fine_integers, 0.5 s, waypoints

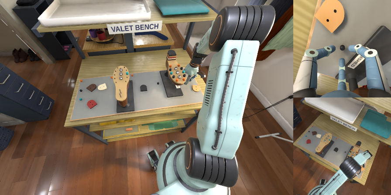R 409 -323 49, 0 0 -100, 27 96 0, 40, tips 0 -28 147, 24 14 147, -24 14 147. Base. Camera 37 181 661, 49 -22 -84, -41 -91 0
40882,-32340,4908,-4201,-31115,-6,4003,0,-2814,14652,2420,1380,14672,-2441,1381,14684,0,0,0

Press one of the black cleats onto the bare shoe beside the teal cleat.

40837,-32280,4036,-3809,-31237,38,3755,0,-2568,14651,2176,1231,14670,-2193,1238,14682,-1,22,-1
